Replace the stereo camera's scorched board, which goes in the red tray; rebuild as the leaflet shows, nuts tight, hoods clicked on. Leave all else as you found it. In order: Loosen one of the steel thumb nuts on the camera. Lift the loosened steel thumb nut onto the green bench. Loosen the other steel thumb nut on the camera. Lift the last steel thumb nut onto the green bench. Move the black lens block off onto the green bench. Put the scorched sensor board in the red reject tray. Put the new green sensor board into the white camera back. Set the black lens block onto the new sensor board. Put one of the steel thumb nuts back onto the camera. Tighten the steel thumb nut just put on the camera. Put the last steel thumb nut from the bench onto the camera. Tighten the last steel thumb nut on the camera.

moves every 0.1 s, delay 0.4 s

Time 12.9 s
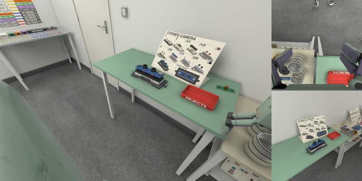C540 R578579286500600500423500564120e582546200

hold
B502502500
B508507500
B517513500
B525520500
B532526500
B537530500
B543535500
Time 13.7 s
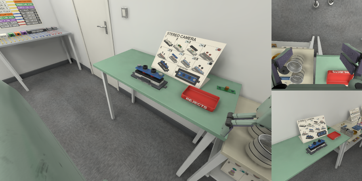C540 R578579286500600500423500564120e582546200

B546538500
B549540500
B549540500
B550540500
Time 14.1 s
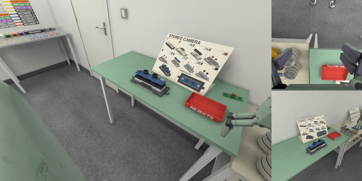C540 R578579286500600500423500564120e582546197

B548538501
B544535501
B539532500
B534528500
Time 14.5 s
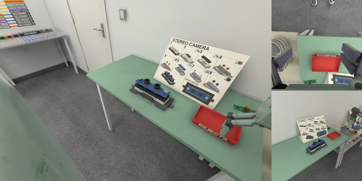C540 R578579286500600500423500564120e581546197

B527522500
B521517500
B513510500
hold
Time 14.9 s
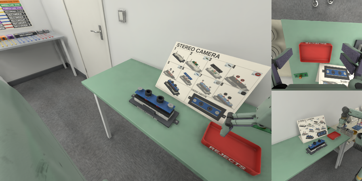C540 R578579286500600500423500564120e582546198

hold
hold
hold
hold
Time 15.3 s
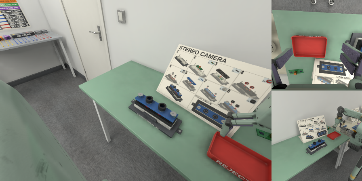C540 R578579286500600500423500564120e582546199

hold
R499500501500502500460
R496500505500515500460e499494503
R491501509500530500460e502495508
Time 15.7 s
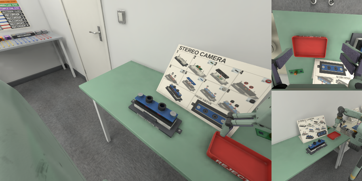C540 R578579286500600500423500564120e582546200

R488501513500542500460e506497513
R486501516500549500460e506495516
R485501517500552500460e506494518
R485501517500552500460e508497518
R485501517501552500460e508498519
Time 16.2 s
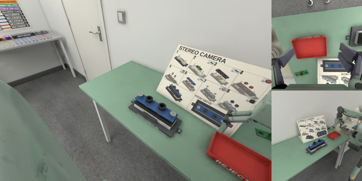C540 R576579288500600500439500579109e582545202

R485501517501552500461e505495518
R485501516500552500500e504494518
R485501517500553500500e505495520
R485501517501553500500e506498521
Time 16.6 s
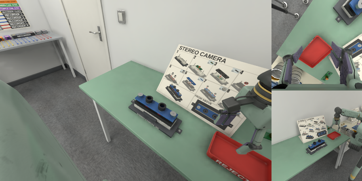C540 R570580295500600500511500599073e585542209

R485501517501553500500e506499521
R485501517501553500500e506500522
R485501517501553500500e505500523
R485501516501552500500e507504525
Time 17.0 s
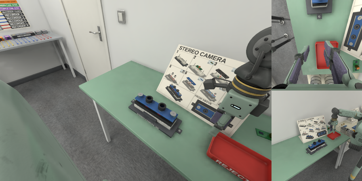C540 R563580302500600499578500563036e587540218

R485501517500554501500e507504526
R485501517500553501500e504502525
R485501516500552500500e503501524
R485501516501552500500e502502525
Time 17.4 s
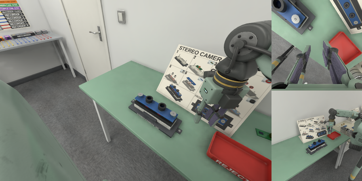C540 R557581310500600500599500489034e589539228

R485501517501552500500e502502525
R485501517500552500500e500501525
R485501516500552500500e498499524
R487501514500546500500e496495518
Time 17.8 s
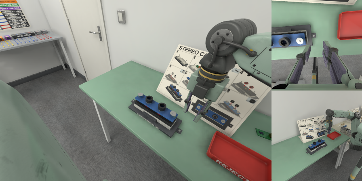C540 R550581317500600500562500421034e591540239

R490500511501537500500e493489509
R494500507501522500500e493489503
R498500502500507500500
hold
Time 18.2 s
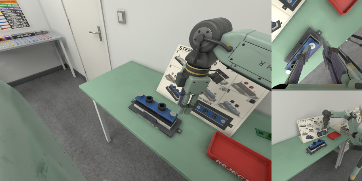C540 R543582324500600500488500401034e591540250

hold
R500509500500503500500
R500519501500507500500e503505499
R500528502501509500500e510519505
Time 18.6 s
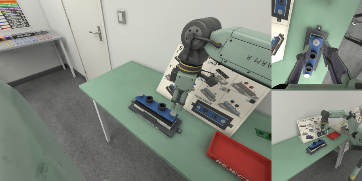C540 R540582328500600500454500411034e589536253

R499534502500508500500e513524507
R500528501500505500500e508516505
R500516500
R499507499
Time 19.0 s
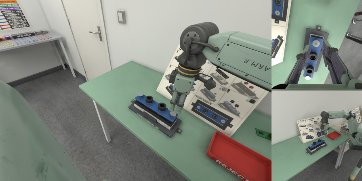C540 R541586328500600500450500414034e589537253

R500502500
hold
R500499500500500500483
hold
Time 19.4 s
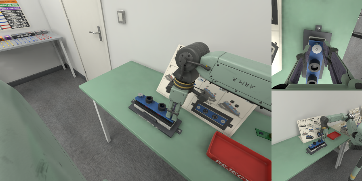C540 R540597328500600500443500418034e593544255

R500500500
hold
hold
hold
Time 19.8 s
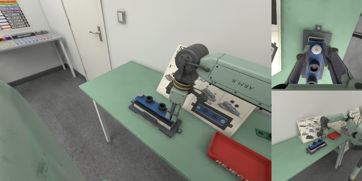C540 R540598328500600500443500418032e593545255

hold
hold
hold
hold
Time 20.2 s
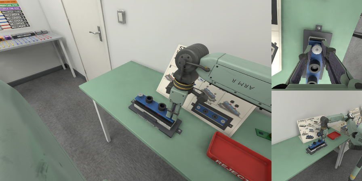C540 R540598328501600500443501418025e593545255

R500500500500475501500
R500500500500450500500
R500500499499441500500e509531514
R500500499499440500500e506522510
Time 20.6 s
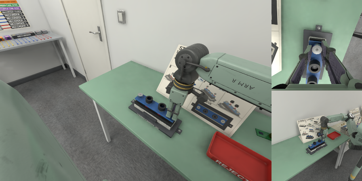C540 R540598328501600500443501418024e593545255

R500500499499440500500e503512506
R500500499499440500500e501502501
R500500499499441500500e499497499
R500500499499440500500e500500501
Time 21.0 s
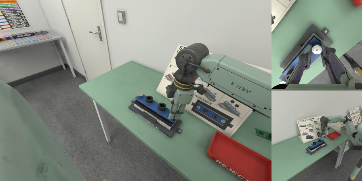C540 R540597328500600500509500400024e595553258

R500500500500440499500e500500501
R500500500500440499500e500499500
R501500500500441499500e499498500
R501500500499441499500e499498501
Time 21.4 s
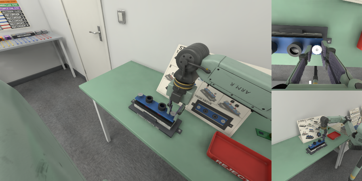C540 R540597328500600500583501445024e596555259

R501500500500440499500e500501501
R501500500500440499500e500498499
R501500500500441499500e500498499
R500500500500440499500e500501501
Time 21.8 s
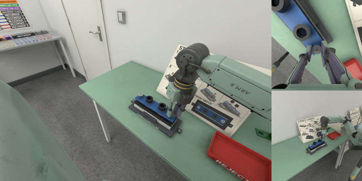C540 R540597328499600500595500530024e596556260

R500500501500441500500e499498500
R500500501500440500500e500500500
R500500501500440500500e501502501
R500500501500440500500e500497499
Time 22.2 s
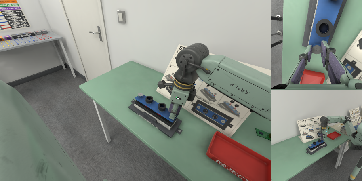C540 R540597328500600500536500593024e596556260

R500500501500440500500e500501501
R500500501500440500500e500502501
R500500500500440500500e499497499
R499500500500440500500e501502501
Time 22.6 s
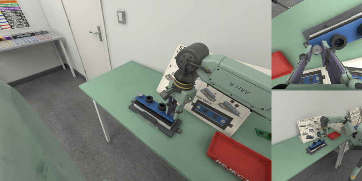C540 R540597328500600500450500586024e596556260

R499500500500441500500
R499500500500443500500e503517509
R499500500500465500500
hold
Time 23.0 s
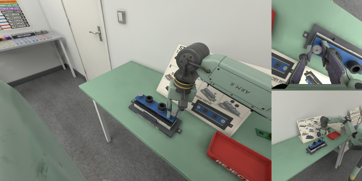C540 R541597328500600500401500515024e596556260

R499500500500498500500
hold
R499500500500504500510e500496497
R499500500500525500508e498485492
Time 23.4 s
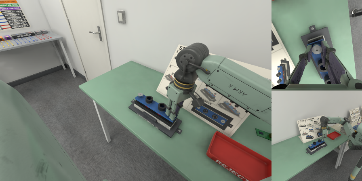C540 R540597328500600500412500452024e597561262

R500500500500548500500
R501500499500559500500
R500500499500560500500e491470486
R500500500500560500500e494480491
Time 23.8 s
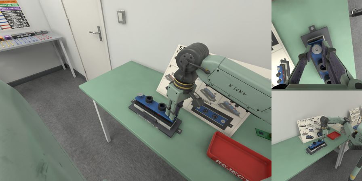C540 R540597328500600500410500457029e597560262

R500500500501559500500e496489495
R501500500500560500500e499496497
R500500500500561500500e500500500
R500500500501560500500e500500499
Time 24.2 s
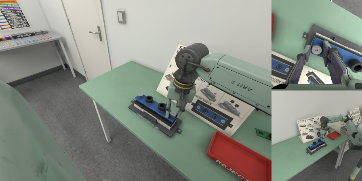C540 R540597328500600500409500541032e594549257

R500500500501560500500e500500499
R500499500500559501500e501503501
R500500500500559501500e500501501
R500500500500559500500e500499500
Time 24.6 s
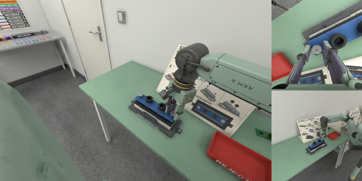C540 R540597328500600500475500597032e593546256

R500500500500560500500e501502501
R500500500500560500500e500502501
R500500500500559500500e499498499
R500500500500560500500e500500500
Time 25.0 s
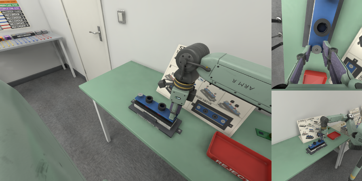C540 R540597328500600500560500580032e593547256

R500500500500561500500e501502501
R500500500500561500500e500500500
R500500500500560500500e499499500
R500500500500559500500e501503501
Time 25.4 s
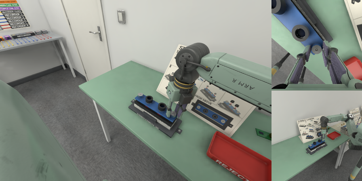C540 R540597328500600500600500504032e593546256

R500500500500560500500e500501501
R500500500500561500500e499498500
R500500500500553499490e499497499
R500500500500511500500
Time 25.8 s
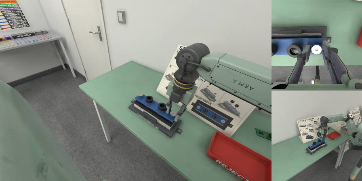C540 R540597328500600500566500424032e593546256

R500500500500465500500e508524510
R500500500500445500500
R500500500500439500500e505517508
R500500500500440500500e501504502
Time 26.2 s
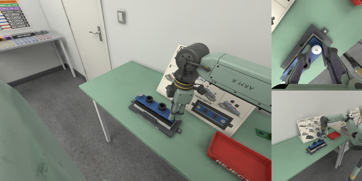C540 R540597328500600500495500400029e593546256

R500500500500440500500e500502501
R500500500500439500500e500500500
R500500500500439500500e500500500
R500500500500440500500e500500500
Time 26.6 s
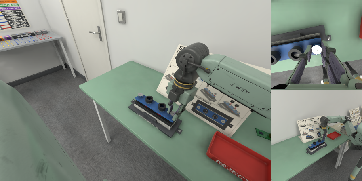C540 R540597328500600500568500427025e596555260

R500500500500440500500e500500500
R500500500500440500500e500501501
R500500500500439500500e500500500
R500500500500440500500e500500500
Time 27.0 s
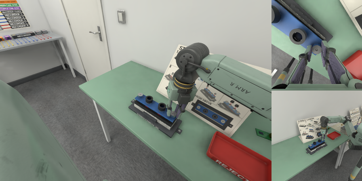C540 R540597328500600500600500507025e596555260

R500500500500439500500e500502502
R500500500500441500500e500499499
R500500500500440500500e499495498
R500500500500441500500e500501501
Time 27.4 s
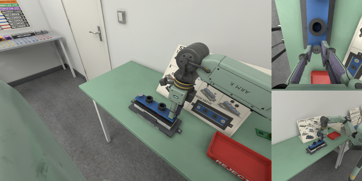C540 R540597328500600500556500583025e596556260

R500500500500440500500e500501500
R500500500500439500500e500499499
R500500500500440500500e500501501
R500500500500439500500e500500500
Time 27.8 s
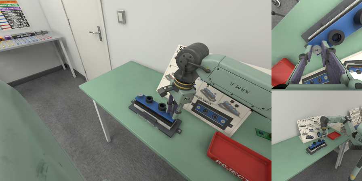C540 R540597328500600500471500596025e596555260

R500500500500440500500e501505503
R500500500500440500500e503514507
R500500500500443500500e502509504
R500500500500465500500e500499499
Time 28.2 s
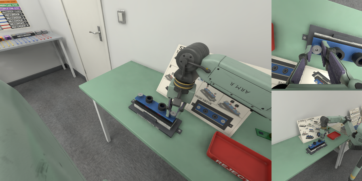C540 R540597328500600500407500537025e596556260

R500500500500487500500
hold
hold
R500500500500525500507
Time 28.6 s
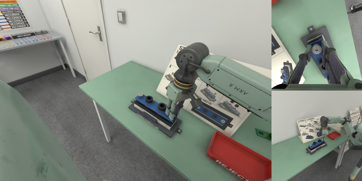C540 R540597328500600500410500456025e597559261

R500500500500550500500
R500500500500559500500e492470486
R500500500500560500500e491473488
R500500500500561500500e495485493
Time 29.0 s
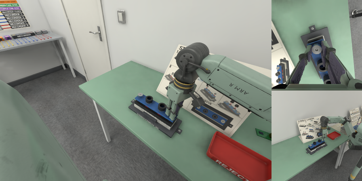C540 R540597328500600500410500455025e597558261

R500500500501560500500e500499499
R500500500501560500500e501502500
R500500500500560500500e500499499
R500500500500561501500e500501500
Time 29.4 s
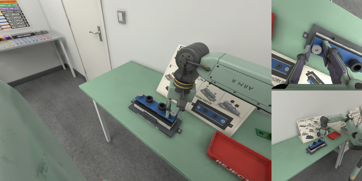C540 R540597328500600500414500550032e593546256

R500500500500560501500e501503501
R500500500500560500500e500500500
R500500500500560500500e500500500
R500500500500559500500e501503501
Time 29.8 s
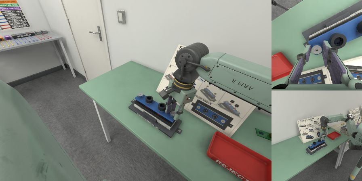C540 R540597328500600500474500597032e593546256

R500500500500560500500e500500500
R500500500500559500500e499498499
R500500500500559500500e499498499
R500500500500560500500e499497499
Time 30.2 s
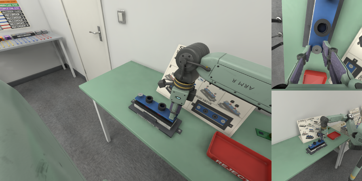C540 R540597328500600500560500580032e594547256

R500500500500561500500e500498499
R500500500500561500500e501502501
R500500500500561500500e500500500
R500500500500560500500e499498499
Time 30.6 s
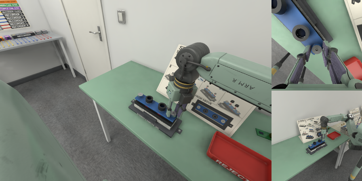C540 R540597328500600500600500504032e593546256

R500500500500559500500e500501501
R500500500500559500500e501503501
R500500500500551500490e500502501
R500500500500510500500
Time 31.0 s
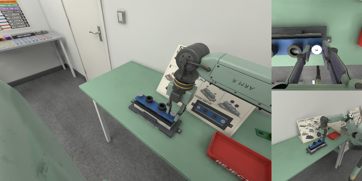C540 R540597328500600500564500423032e593546256

R500500500500466500500e507522511
R500500500500445499500
R500500499500440499500e504516508
R500500499500439500500e501505502
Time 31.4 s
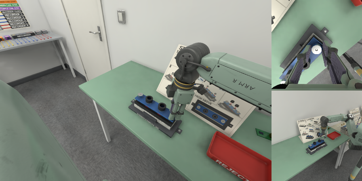C540 R540597328500600500501500400029e594548256

R500500500499440500500e501502501
R500500500499440500500e500500501
R500500500500439500500e500500500
R501500500500440500500e500500499
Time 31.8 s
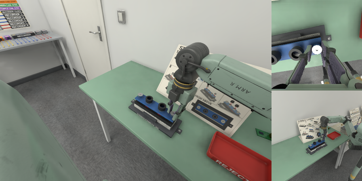C540 R540597328500600501568500427025e596555259

R501500500500441500500e500500500
R501500500500440500500e500502501
R501500500500439500500e500499499
R500500500500440500500e499496498
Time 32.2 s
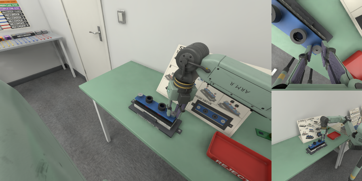C540 R540597328500600500600500508025e596555260

R500500500500441500500e501502501
R500500500500440500500e500501501
R500500501500441500500e500497498
R500500501500441500500e500502502
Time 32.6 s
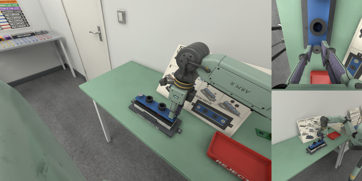C540 R540597328500600500547500588025e596555260

R500500501500441500500e500501501
R500500500500441500500e500498498
R500500500500440500500e500501501
R500500500500440500500e500500500
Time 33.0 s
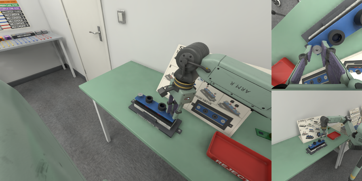C540 R540597328500600500470500595025e596555260

R499500500500439500500e501506503
R499500500500439500500e502509505
R499500500500445500500e501506503
R499500500500465500500
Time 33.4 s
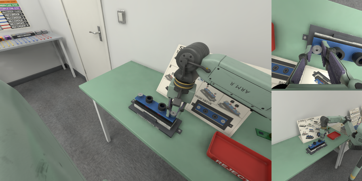C540 R540597328500600500407500537025e596556260

R500500500500487500500
hold
hold
R499500500500525500510
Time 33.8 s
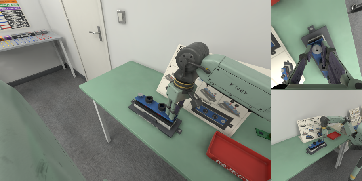C540 R540597328500600500410500456025e597558261

R499500500500550500507e494473488
R499500500500560500500
R500500500500560500500
R500500500500560501500e496487493
